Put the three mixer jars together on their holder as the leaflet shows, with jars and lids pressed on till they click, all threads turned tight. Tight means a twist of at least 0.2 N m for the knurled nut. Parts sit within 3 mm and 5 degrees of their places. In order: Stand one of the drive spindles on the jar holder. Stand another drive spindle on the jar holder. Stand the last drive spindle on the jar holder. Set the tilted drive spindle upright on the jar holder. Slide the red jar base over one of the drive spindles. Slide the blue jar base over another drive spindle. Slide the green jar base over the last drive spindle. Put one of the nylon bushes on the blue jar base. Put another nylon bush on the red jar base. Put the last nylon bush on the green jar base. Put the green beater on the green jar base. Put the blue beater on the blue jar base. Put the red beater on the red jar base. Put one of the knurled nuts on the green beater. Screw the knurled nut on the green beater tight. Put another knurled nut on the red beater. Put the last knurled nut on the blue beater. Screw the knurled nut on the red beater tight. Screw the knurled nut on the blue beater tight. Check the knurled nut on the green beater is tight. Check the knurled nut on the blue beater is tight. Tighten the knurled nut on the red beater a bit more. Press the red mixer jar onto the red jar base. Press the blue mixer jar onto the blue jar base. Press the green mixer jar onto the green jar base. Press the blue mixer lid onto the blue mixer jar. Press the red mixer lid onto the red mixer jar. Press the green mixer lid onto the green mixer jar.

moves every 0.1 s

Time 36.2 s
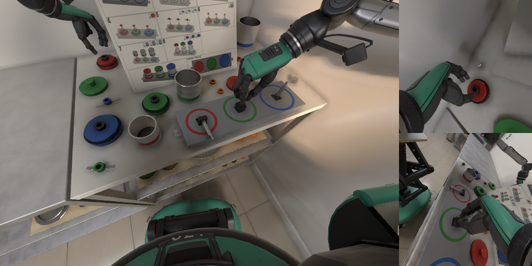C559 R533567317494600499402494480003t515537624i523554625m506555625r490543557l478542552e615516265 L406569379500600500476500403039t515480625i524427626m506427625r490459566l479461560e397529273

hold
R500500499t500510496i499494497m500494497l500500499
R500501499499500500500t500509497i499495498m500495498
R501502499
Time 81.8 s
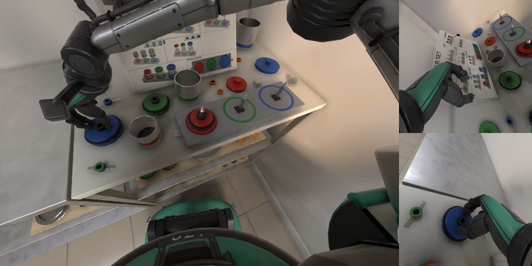C559 R429576299500600500400500504039t515519625i524574625m506573626r490540566l479539560e534502297 L444530346500600500417500444039t516480624i524427626m507426626r490459566l478460559e392521268

hold
hold
R501502499500498500500t500504500i500498501m501497500
Rt500509500i500492501m501491500
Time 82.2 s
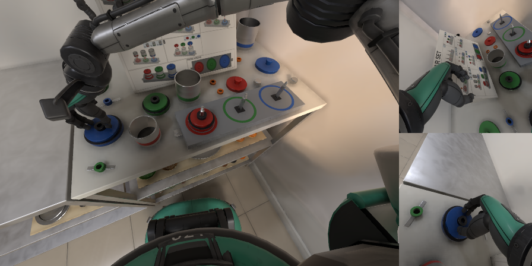C559 R429576298500600500400500503039t515520625i524574625m506573626r490540566l479539560e534503297 L444530346500600500417500444039t516480624i524427626m507426626r490459566l478460559e392521268

R500502500500498500500t500512500i500488500m500488500
R500502500t500508499i500496499m500497499
Rt501515496i499494498m499497498r500501498l500501498
Rt502520493i499494497m499494496r500500497l501500497
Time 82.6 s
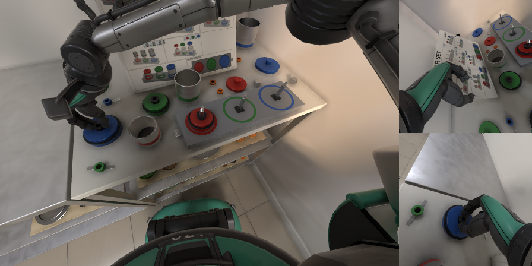C559 R430576298500600500400500501022t515529624i524566625m506566625r490541565l479539559e534504297 L444530346500600500417500444039t516480624i524427626m507426626r490459566l478460559e392521268

Ri499492497m500491496l501500497
Rt502518494i499489497m500489496r500500497l501501497
Rt501518495r500500497l501500497
R500499500i498490498l500500498
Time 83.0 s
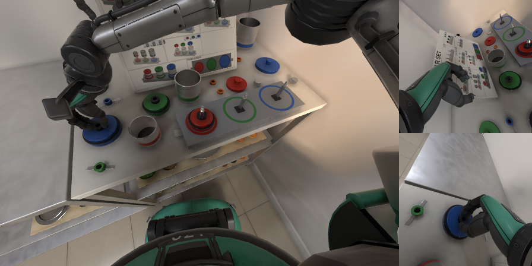C559 R430576298500600500400500501020t515530624i524565625m506565624r491540561l479539555e535504297 L444530346500600500417500444039t516480624i524427626m507426626r490459566l478460559e392521268

R500487500r499500497l500500498
R502472500
R508455502500501501500m500491497r500501497l500501498e514480496 Le500501500
R517447503500502500500
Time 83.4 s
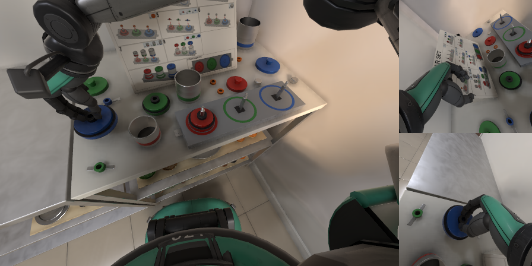C559 R432563299500600500400500502020t515529624i524565625m506564625r490541558l479540552e538499296 L444530346500600500417501444039t516480624i524427626m507426626r490459566l478460559e392521268

R531451507500503500500
R544463510500503500500r499501499l500501499
R555478513499503500500e555492497
R560489514499503500500e557496494
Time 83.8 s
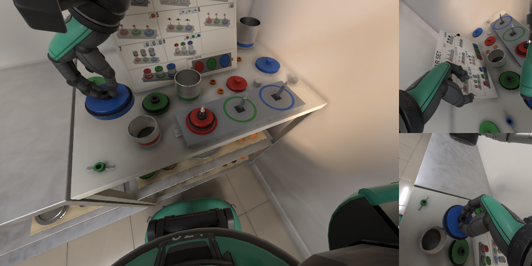C559 R451550303499600500400499507020t515529624i524565625m506564625r490542557l478541551e556493295 L444530345500600500417500444039t516480624i524427626m507426626r490459566l478460559e392521268

R563496515500503499500t501519494r500502499l500501499e557503492
R563497515500503499500e558507488
R563499515499503499500e556512485
R563499515499503499500e553514481
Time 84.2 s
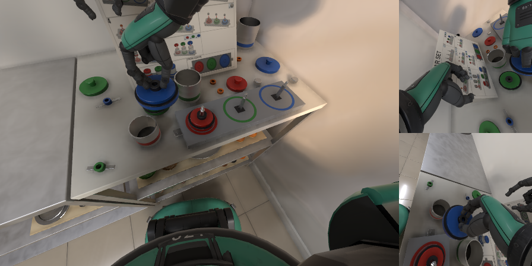C559 R477548309499600500401499511020t515529624i524565625m506564625r490543556l478542551e581495290 L444530345500600500417500444039t516480624i524427626m507426626r490459566l478460559e392521268

R563498515500503499500e550517478
R563498515500503499500e547519475
R563498515499503499500e543519472
R563499515499502499500e538520471
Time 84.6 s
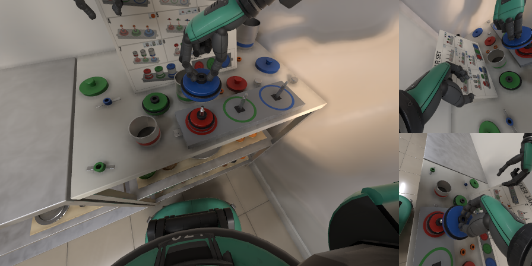C559 R504547316500600500401500516020t515529624i524565625m506564625r490543556l478542551e601503279 L444530345500600500417500444039t516480624i524427626m507426626r490459566l478460559e392521268

R562499516499502499500e534520470
R562498516500503499500e529519470
R563498515500503499500e525518470
R563498515500503500500e521517471
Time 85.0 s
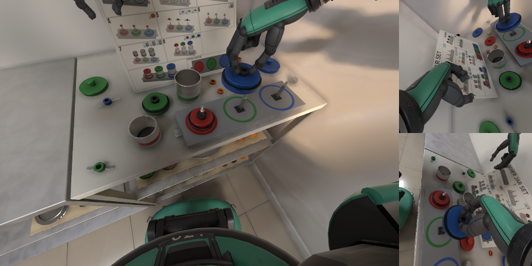C559 R527547321500600500402500519020t515529624i524565625m506564625r490543556l478542551e614511266 L444530345500600500417501444039t516480624i524427626m507426626r490459566l478460559e392521268

R563498515499503500500e516515475
R563498515499503499500e512513479
R560498515e509510483
R554499513500501499500e506507487
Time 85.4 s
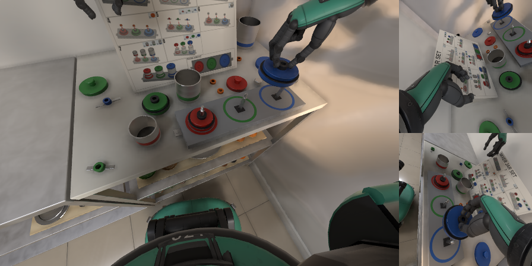C559 R555546328499600499403499523020t515529624i524565625m506564625r490543556l478542551e620517256 L444530345500600500417500444039t516480624i524427626m507426626r490459566l478460559e392521268

R541503510
R528507507
R515510504
R506510502
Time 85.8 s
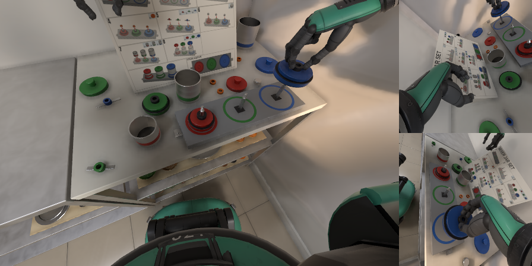C559 R565549330500600499403500524020t515529624i524565625m506564625r490543556l478542551e621519253 L444530346500600500417500444039t516480624i524427626m507426626r490459566l478460559e392521268

R501508500
R500506499
R500503500500501500500
hold
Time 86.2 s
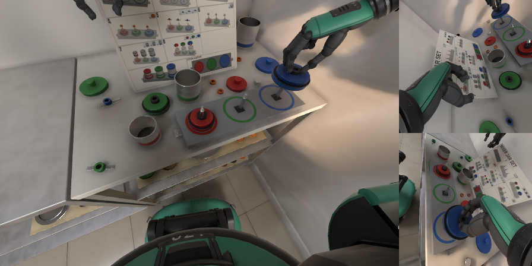C559 R566552331500600499403500524020t515529624i524565625m506564625r490543556l478542551e621520253 L444530346500600500417500444039t516480624i524427626m507426626r490459566l478460559e392521268

hold
hold
R501505500499500500500
R503510501498499501500
R503513501
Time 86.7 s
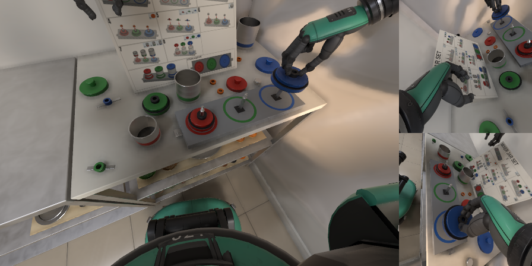C559 R567554331499600497403500524020t515529624i524565625m506564625r490543556l478542551e621520253 L444530346500600500417500444039t516480624i524427626m507426626r490459566l478460559e392521268

R501513500
R500515499
R500518499
R500521500
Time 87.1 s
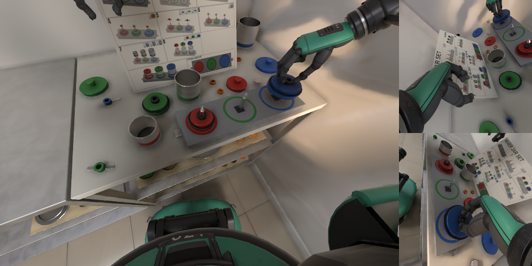C559 R567561331499600497403500524020t515529624i524565625m506564625r490543556l478542551e621521252 L444530346500600500417500444039t516480624i524427626m507426626r490459566l478460559e392521268

R500522500
R500520500
R500516500
R500509500
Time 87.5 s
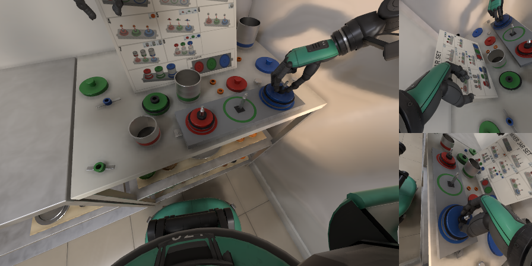C559 R567570331499600497403500524020t515529624i524565625m506564625r490543556l478542551e622523252 L444530346500600500417500444039t516480624i524427626m507426626r490459566l478460559e392521268

Rt500518494i499490496
hold
hold
R500500499500499500500t500509498i499495499m500496499 L507509493
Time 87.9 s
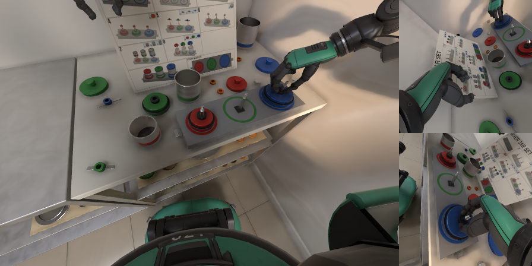C559 R567570331499600497403500523020t515529624i524564624m506564625r490543556l478542551e622523252 L444530345500600500418501443039t516480624i524427626m507426626r490459566l478460559e392521268

R500500499500498500500t501500500i500500501m500499500 L514520485
Rt500499500i500501500m500501500 L521532477
R500500500t500499500i499502500m500502500 L526539472
Rt500499500i499502500m500502500 L529544469499501500500e487516484
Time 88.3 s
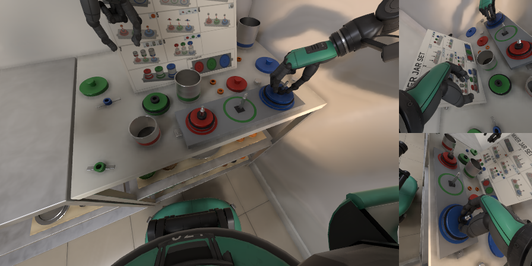C559 R567570331499600497402500522024t515527624i524567625m506566625r490543556l478542551e622523252 L454545335500600501417500444039t516480624i524427626m507426626r490459566l478460559e387528263

R500497500t500498500i500503500m500503500 L529545469
R500485500t500491500i500507500m500508500r500498504l500498503 L525545474
R500471500t500492500r500499503l500499503 L519542481
R499464503500501500500t500495500i500504500m500504500r500498507l501498506 L510535489
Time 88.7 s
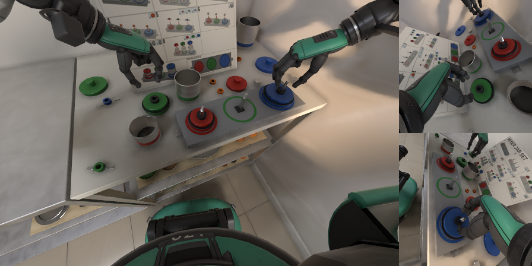C559 R567562331499600497402500522039t515520624i524573625m506574625r490542559l478541553e621522252 L463563325500600500417500444039t516480624i524427626m507426626r490459566l478460559e384535258

R498467509500502500500t500499500r500500504l501499504 L503525495
R496480524501504500500r500500504l500500503e493487519 L500516499
R495494539501505499500r500500502l500500502e487485528 L500509500
R494503551501506499500r500500502e481484537
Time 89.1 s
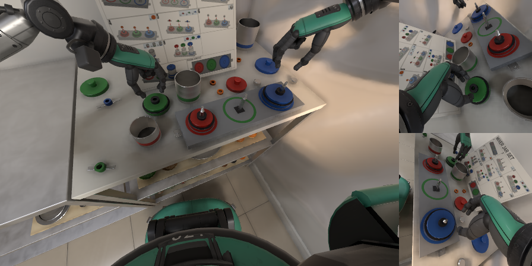C559 R565556343500600498404500528040t515520624i524574625m506574625r490541564l478540558e618517261 L464570325500600500417500444039t516480624i524427626m507426626r490459566l478460559e383538257

R493507555501507499500e475488539
R493505547502505500500r500499501l501500501e476492534
R495504533502503500500r500499501
R498502516
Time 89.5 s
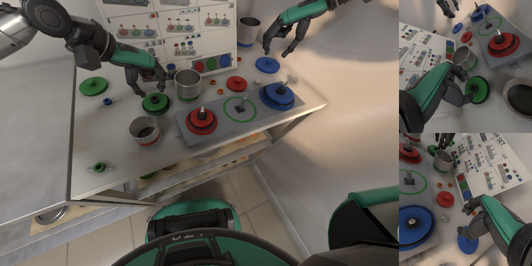C559 R563557360500600499406500534039t515520624i524574625m506574625r490540565l479540559e609513274 L464569325500600500417500444039t516480624i524427626m507426626r490459566l478460559e383538256

Rr500500501l500499501
R500500500
hold
L500501500
L501509499
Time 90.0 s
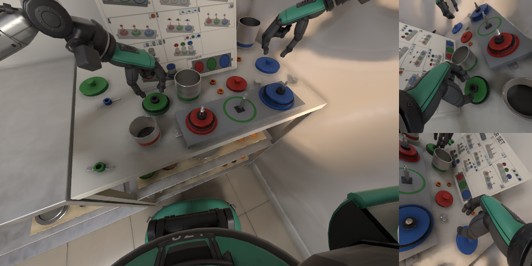C559 R563558361500600500406500534039t515520624i524574625m506574625r490540566l479539560e608513275 L464569325500600500417500444039t516480624i524427626m507426626r490459566l478460559e383538256

L502517498
L502517499
L501512500
L500506500
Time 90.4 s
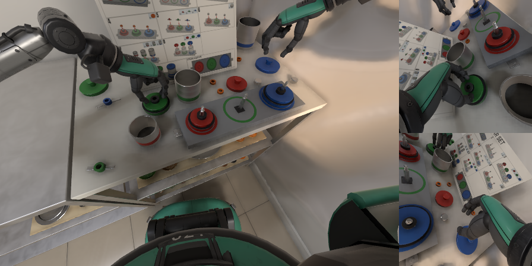C559 R563558361500600500406500534039t515520624i524574625m506574625r490540566l479539560e608513275 L464576324500600500417500444039t516480624i524427626m507426626r490459566l478460559e383540256

hold
hold
Li499500500
Lt499498501i499504500m500503500
L500501500499498500500t500492501i500510500m500509500
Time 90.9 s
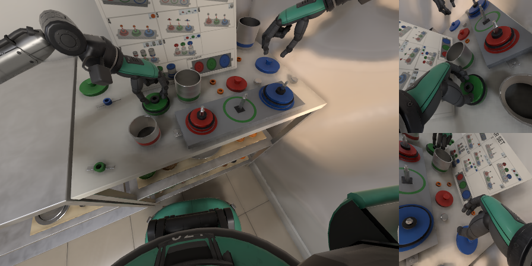C559 R563558361500600500406500534039t515520624i524574625m506574625r490540566l479539560e608514275 L464576324500600500417500444039t515480624i524427626m506426626r490459566l478460559e383540256

L500502500t500488500i500512500m500512500
L500503500500498500500t500491500i500507500m500506500
Lt500493499i500502499m500505499
Li499505499m500503499
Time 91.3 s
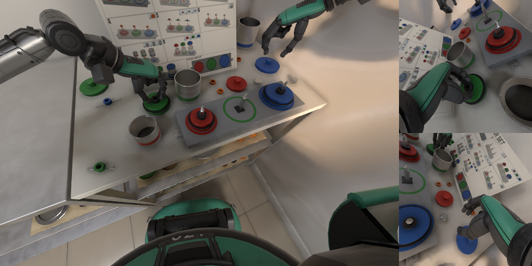C559 R563558361500600500406500534039t515520624i524574625m506574625r490540566l479539560e608513275 L464576324500600500419500442022t515473625i524436626m507436626r490459566l478460559e383540256

Lt501487496i499509497m499507497r500500498l501500498
Lt502480494i498513497m499510496r500500497
Lt502478493i498513496m499511496l501500497
Li498513496r500500497
L499500500t502478493r500500497l501500498
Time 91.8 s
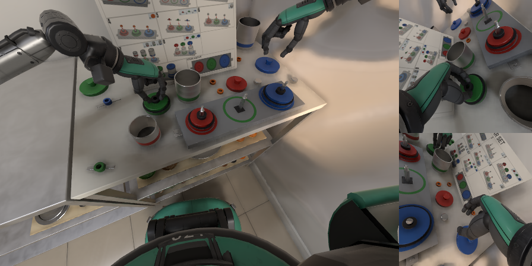C559 R563558361500600500406500534039t515520624i524574625m506574625r490540566l479539560e608514275 L464576324500600500419500442019t515472624i524437626m506438625r490460562l479460556e383540256

L499489500l500500498
L500473499r500500497l500500498e500488504
L506455497500501499500e502482509
L514446493r500499497l500499498e507480514
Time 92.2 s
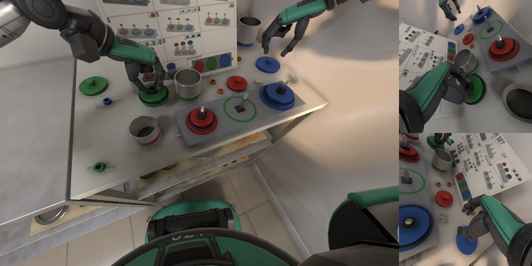C559 R563557361500600500406500534039t515520624i524574625m506574625r490540566l479539560e608513275 L466563323501600500418500442019t515472624i524437626m506438625r490460559l479460554e383536257

L527448487499501500500
L539456482499501500500
L549468480499501499500t503479493r500499499l500499498
L555477483499501499500
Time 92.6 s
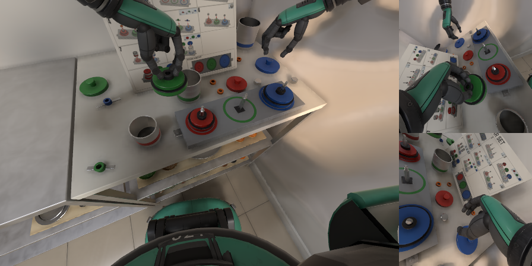C559 R563558361500600500406500534039t515520624i524574625m506574625r490540566l479539560e608513275 L483546316501600499418500443019t515472624i524437626m506438625r490458557l478459551e391529267

L560487490499502500500e537487533
L562495496500504500500r499499499e543487532
L563500502501504500500
L562503505501504500500
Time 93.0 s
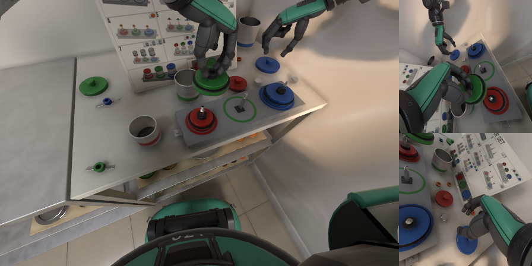C559 R563557361500600500406500534039t515520624i524574625m506574625r490540566l479539560e608513275 L509544315501600498415500448019t515472624i524437626m506438625r490457556l478459551e409524280

L559505506501504500500
L554505506502504500500
L542507505502503499500
L528510504501502499500e523500505
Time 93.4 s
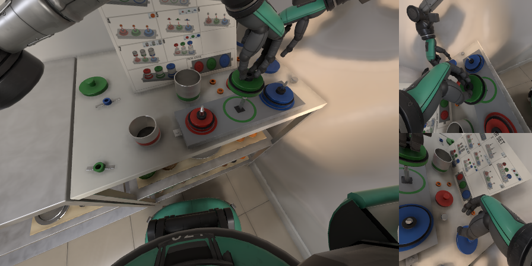C559 R563558361500600500406500534039t515520624i524574625m506574625r490540566l479539560e608513275 L530547317500600499412500452019t515471624i524437626m506438625r490457556l478458551e428523287

L514511503
L504509501501501499500
L500508500
L499506500
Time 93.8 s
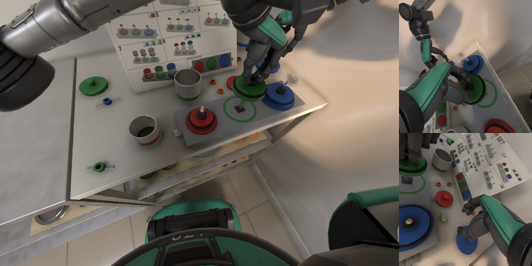C559 R563557361500600500406500534039t515520624i524574625m506574625r490540566l479539560e608513275 L532551317501600500412501453019t515472624i524437626m506438625r490457556l478458551e431524287

L500503500
L500501500
hold
hold
L499505498499500500500
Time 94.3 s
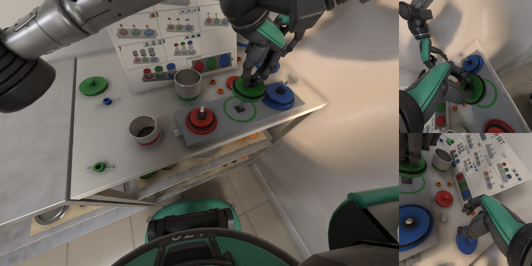C559 R563557361500600500406500534039t515520624i524574625m506574625r490540566l479539560e608513275 L532551318501600500412501453019t515472624i524437626m506438625r490457556l478458551e431525287

L499510497499499499500
L499512498499499499500
L499512500
L499515500
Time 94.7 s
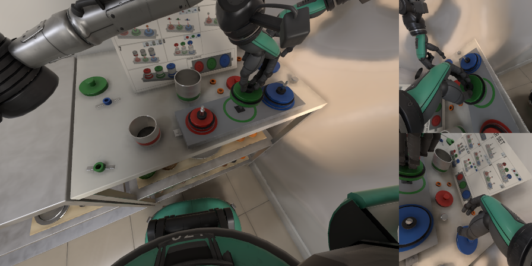C559 R563557361500600500406500534039t515520624i524574625m506574625r490540566l479539560e608513275 L532556317502600498412501452019t515472624i524437626m506438625r490457556l478458551e430528287

L500519499
L500521500
L500522500
L499519500
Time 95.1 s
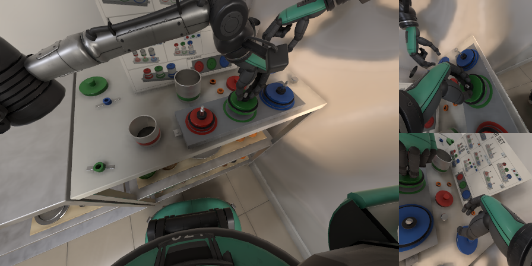C559 R563557361500600500406500534039t515520624i524574625m506574625r490540566l479539560e608513275 L532565317502600498412501452019t515472624i524437626m506438625r490457556l478458551e429532287

L499516499t502479493i497513495
L500508499
hold
L500500500
